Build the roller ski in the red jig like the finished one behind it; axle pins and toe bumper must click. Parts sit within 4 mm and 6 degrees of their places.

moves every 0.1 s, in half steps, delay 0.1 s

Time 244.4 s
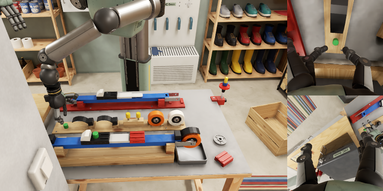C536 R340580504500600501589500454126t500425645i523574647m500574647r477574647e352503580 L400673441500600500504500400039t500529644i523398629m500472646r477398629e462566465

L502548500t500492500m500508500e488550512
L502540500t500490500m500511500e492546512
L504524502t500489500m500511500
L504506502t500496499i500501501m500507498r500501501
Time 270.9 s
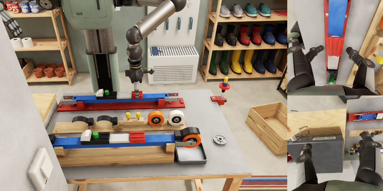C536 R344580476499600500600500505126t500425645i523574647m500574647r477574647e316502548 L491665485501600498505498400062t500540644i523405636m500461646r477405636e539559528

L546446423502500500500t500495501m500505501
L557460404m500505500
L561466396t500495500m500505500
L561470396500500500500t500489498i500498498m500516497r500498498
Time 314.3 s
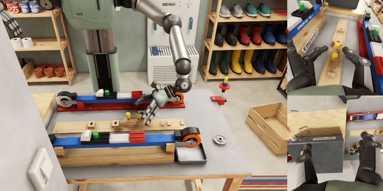C536 R344580477499600500600501505126t500425645i523574647m500574647r477574647e316502548 L494665445411542481479500598038t500529645i523398629m500473646r477400632e534594528

L498548502t500489500m500510500r500497497e459536481
L498528502t500495499m500506499e472522485
Lt500482493i500504503m500525489r500499499e486510494
Lt500498500i500500499m500501500r500497497
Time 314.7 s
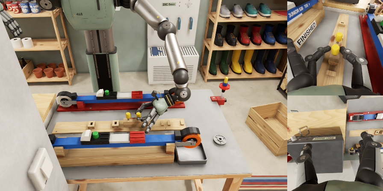C536 R344580476499600501600501505126t500425645i523574647m500574647r477574647e316502548 L495674444411542481479500598019t500519645i523398629m500483646r477401632e529598526

Lt500491497i500500501m500510497r500497497
Lt500477489i500503502m500532483r500499499
Lt500464477m500549462r500502502
L500498504t500463476i500506505m500549459r500504503
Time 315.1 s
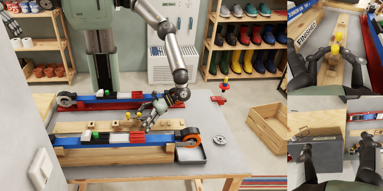C536 R344580476499600500600501505126t500425645i523574647m500574647r477574647e316502548 L494674445411542481479500598014t500517644i523401632m500485645r477403634e529598526

Lt500464477i500506505m500549461r500505504
L502494504t500466479i500507505m500548463r500505504
L502484504i500507504r500505504
L502466502t500467480i500507504m500547464r500503502
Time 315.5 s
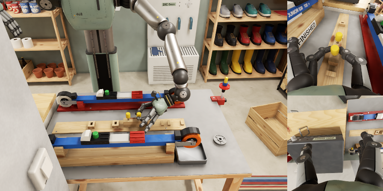C536 R343580476500600501600500505126t500425645i523574647m500574647r477574647e316502548 L494673445411542481479500598013t500516643i523408637m500485645r477408638e530598527

L502436502i500507504
L504408508498500498500
L513396526488504494500i500505503r500499499
L527402551476510489500i500505503
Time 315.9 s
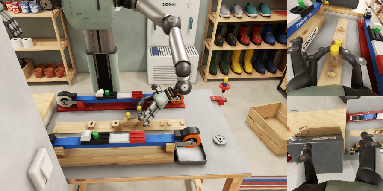C536 R344580476499600501600500505126t500425645i523574647m500574647r477574647e316502548 L495658445412542480479502598013t500516643i523416641m500485645r477413641e542587534

L546438579460518483500i500505503
L559478600449522478500i500505502
L567502610443524476500
L567510610441524474500
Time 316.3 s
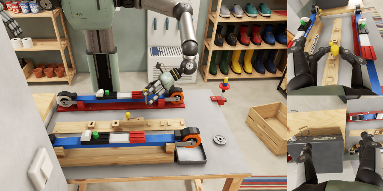C536 R344580476500600501600500505126t500425645i523574647m500574647r477574647e316502548 L506648463416548476494535593013t500516643i523422645m500485645r477416643e558578557

L565514610441524474500
L563514608443524476500
L565516610443524474500
L563516608443524474500
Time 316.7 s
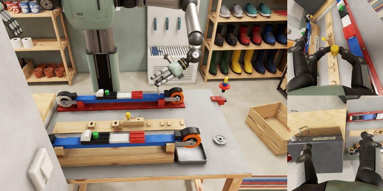C536 R344580476499600501600501505126t500425645i523574647m500574647r477574647e316503548 L521651487421552468519571568013t500516643i523423645m500485645r477416643e565572582

L565516608443524474500
L565520608443524476500
L563532602445522476500e494488566
L557548594449520478500
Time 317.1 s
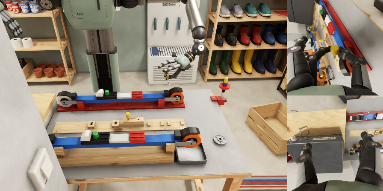C536 R344580477499600500600501505126t500425645i523574647m500574647r477574647e317502547 L536656510425552460544585528013t500516643i523423645m500485645r477416643e565568601

L540576567462514485500
L521598539480508489500
L508584508490504496500
L502552492
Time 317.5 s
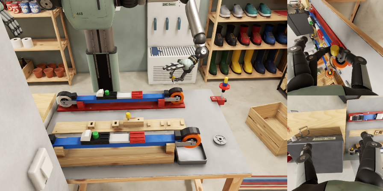C536 R344580477499600500600501504126t500425645i523574647m500574647r477574647e317502547 L544673522426550455554584503013t500516643i523423645m500485645r477416643e565572594

L498524490
L496504492
L496496496500498498500
hold
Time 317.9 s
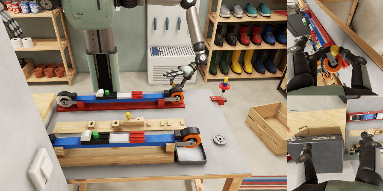C536 R344580476499600501600501505126t500425645i523574647m500574647r477574647e316502547 L544679520426549455554584503013t500516643i523423645m500485645r477416643e565574589

hold
hold
hold
hold
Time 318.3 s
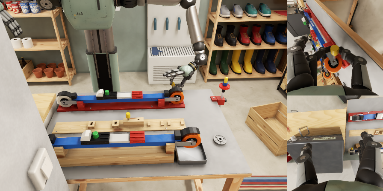C536 R344580476499600500600501505126t500425645i523574647m500574647r477574647e317502547 L544678520426550454554584503013t500516643i523423645m500485645r477416643e565574589

hold
hold
hold
hold
hold
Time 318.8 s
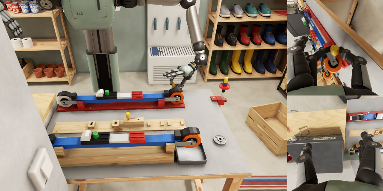C536 R344580476499600500600501505126t500425645i523574647m500574647r477574647e316502547 L544678520426550454555584503013t500516643i523423645m500485645r477416643e565574590

L500500490496500500500
L501500480492502500500
L499500478492502500500e497516480
L499500478492500500500e497518482
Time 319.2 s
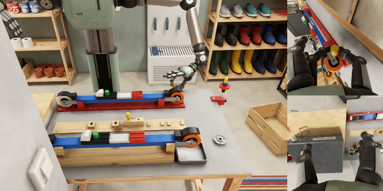C536 R344580476499600500600501505126t500425645i523574647m500574647r477574647e317503547 L545679516426548453555584499013t500516643i523423645m500485645r477416643e565577586

L499500480e496514484
L499496478t500468481
L499496480498500500500
L499498482
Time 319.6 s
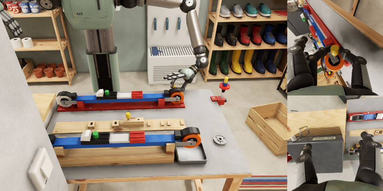C536 R344580476499600500600501505126t500425645i523574647m500574647r477574647e316502547 L545679511426547452555584497013t500516643i523423645m500485645r477416643e564579583

L498498490
hold
hold
hold
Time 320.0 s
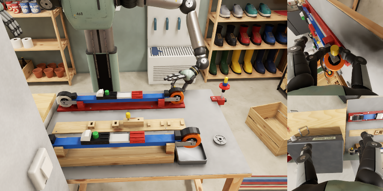C536 R344580476499600501600501505126t500425645i523574647m500574647r477574647e316502547 L545679509426546452555584496013t500516643i523423645m500485645r477416643e564580582

L498496488
L499498472t500475487m500539475r500497498
L499498466t500491497m500515494r500499499
L499498472t500501500m500501500r500499500
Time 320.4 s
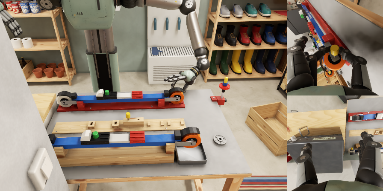C536 R344580476499600500600501505126t500425645i523574647m500574647r477574647e316502547 L545679505426546452554584497014t500516643i523423645m500485645r477417643e564581579

L499496480m500501500
L496496490m500500499r500498499
Lt500501500m500499500
Lt500504500i500495498m500496500r500496498
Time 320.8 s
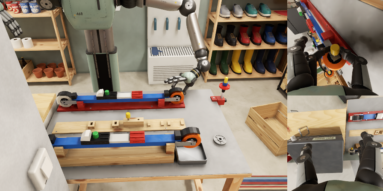C536 R344580476499600501600501505126t500425645i523574647m500574647r477574647e316502547 L545679502426546452555584496017t500518644i523423645m500484645r477415643e563582578

Lt500505500m500496500
L498498506i500495498r500497498
L498498514t500503501i500489494m500497501r500491493
L497498524t500502501i500487492m500497501r500492494
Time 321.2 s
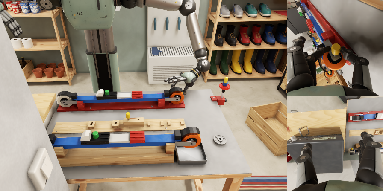C536 R344580476499600500600501505126t500425645i523574647m500574647r477574647e316502547 L545679503426546452555584496025t500522644i523415642m500480645r477413641e563581579

L497498532t500502501i500487491r500487490
L497496536t500500501i500487490m500500501r500486489
L497496538t500496500m500504500
L497498534
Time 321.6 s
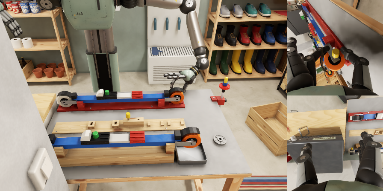C536 R344580476499600500600501505126t500425645i523574647m500574647r477574647e316502547 L545679510426546451555584496026t500523645i523400631m500479647r477401632e564579583

L497498522t500495500m500505500
Lt500495500m500505500
Lt500496500m500504500
Lt500495500m500505500
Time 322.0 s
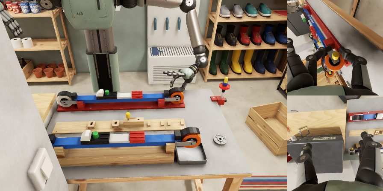C536 R344580476499600500600501505126t500425645i523574647m500574647r477574647e316502547 L545679513426546452555584496015t500517645i523398629m500485646r477398629e564578584

Lt500496500m500505500
L498498500t500496500m500505500
L498498492t500496500m500505500
L499498480t500496500m500505500
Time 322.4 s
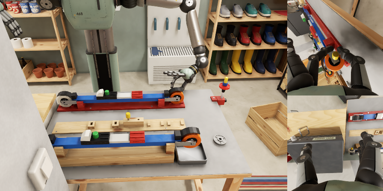C536 R344580476499600500600501505126t500425645i523574647m500574647r477574647e316502547 L545679512426546452555584496005t500513645i523398629m500490647r477398629e564579584

L499498472t500496500m500505500
L499496470t500496500m500504500
L499494462t500496501
L499494452
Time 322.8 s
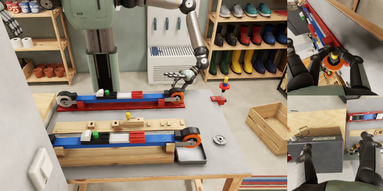C536 R344580477499600500600501505126t500425645i523574647m500574647r477574647e317502547 L545679509426547452554584498000t500509645i523398629m500492648r477398629e564581581

L498494448t500486493i500501502m500526486r500501501
L499494456t500472482i500503503m500545466r500504504
L499492470t500464471i500506505m500552447r500507506
L499490476i500506505m500551448r500507506
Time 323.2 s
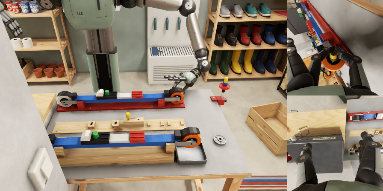C536 R344580477499600500600501505126t500425645i523574647m500574647r477574647e317502547 L545680503425547453554584498000t500505643i523401632m500495646r477401633e563582578

Lt500466473i500506505r500507505
Li500506505r500507505
L499490480t500467475i500506504m500550450
L498490496t500478484i500501500m500540467r500499499
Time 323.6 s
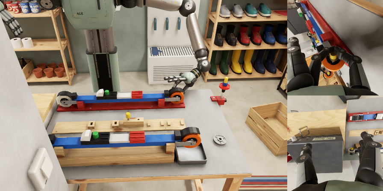C536 R344580477499600500600501505126t500425645i523574647m500574647r477574647e317502547 L545680503425547453554584498000t500505643i523408638m500495646r477409639e563582578

L500488516t500502498i500494495m500509492r500492494
L507484528t500521502i500489491m500482500r500490492
L517474535t500521502i500491493m500479501r500491492
L517440531
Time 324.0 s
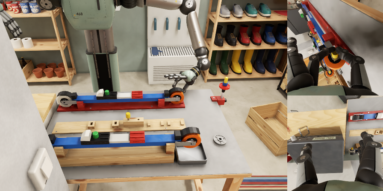C536 R343580476499600501600501504126t500425645i523574647m500574647r477574647e316502547 L547677507426546452555584496017t500518644i523400631m500484646r477401632e564579582

L507406518502500500500t500501501m500498501
L484390496514496506500t500500501m500501500r500498499
L459398469528492513500t500502500m500498500
L434432440544486517500t500507500m500493500
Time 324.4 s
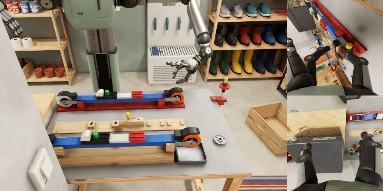C536 R344580477499600500600501504126t500425645i523574647m500574647r477574647e316502547 L545656506426547453550586507027t500523645i523398629m500479647r477397628e565569596

L416466417557482522500
L409490409561480526500
L407498409561478526500
L409502411561478526500
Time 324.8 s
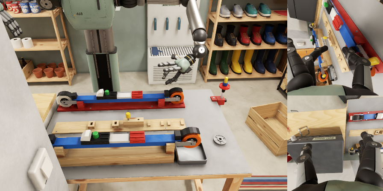C536 R344580476499600501600501505126t500425645i523574647m500574647r477574647e317502547 L526652487423552464530581551039t500529645i523398629m500472647r477397629e565573582

L409502413559478526500
L407502413559478526500
L407504411561476526500
L409504411559476524500
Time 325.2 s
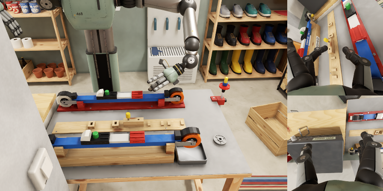C536 R344580476499600500600501505126t500425645i523574647m500574647r477574647e316502548 L505654467417550474504552586040t500530645i523398629m500472647r477397629e558580558

L409504411559478524500
L411504413557478524500
L416506421553478522500
L444518448538486515500
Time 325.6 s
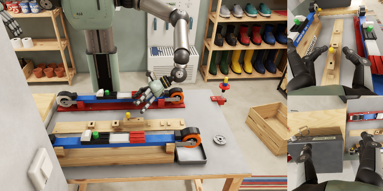C536 R344580476499600500600501505126t500425645i523574647m500574647r477574647e316502548 L486655448412544480483509598040t500530645i523398629m500472647r477397629e543589536

L471528475518492509500
L490524494
L500514502500498500500
L502508504
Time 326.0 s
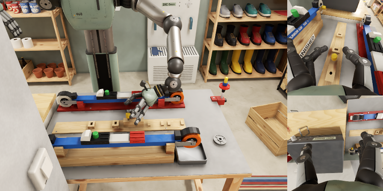C536 R344580476499600500600501505126t500425645i523574647m500574647r477574647e316502548 L482660444411542481479500598040t500530645i523398629m500472647r477397629e537593531

hold
hold
hold
hold
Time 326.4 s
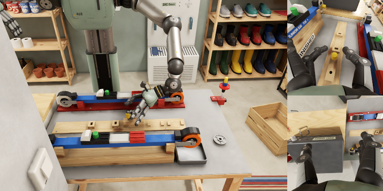C536 R344580476499600501600500505126t500425645i523574647m500574647r477574647e316502548 L482661444411542481479500598040t500530645i523398629m500472647r477397629e537593531

hold
L500498502
hold
L498512502t500496500m500504500
L498536502t500493500m500507500e480514487
L498552502t500490500m500510500
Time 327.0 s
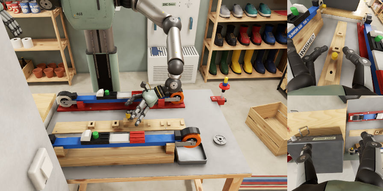C536 R344580476499600500600501505126t500425645i523574647m500574647r477574647e316502548 L482663444412542481479500598036t500528645i523398629m500474647r477397629e535595530

L500552502t500494500m500505500
L498538504t500489496i500502502m500517494r500502501
L498516504t500499500i500499500m500502500r500500499
Lt500498499m500503499r500499499
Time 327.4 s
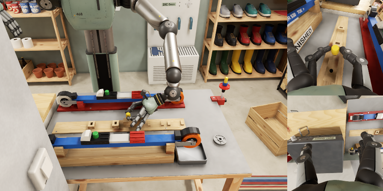C536 R344580476499600501600501505126t500425645i523574647m500574647r477574647e316502548 L482673444411542481479500598018t500519644i523398630m500484645r477399630e531599528

L500500504t500482493i500502501m500525488r500502502
Lt500468483i500505504m500544470r500504504
Lt500462476i500507506m500550459r500506505
Li500506504r500506505
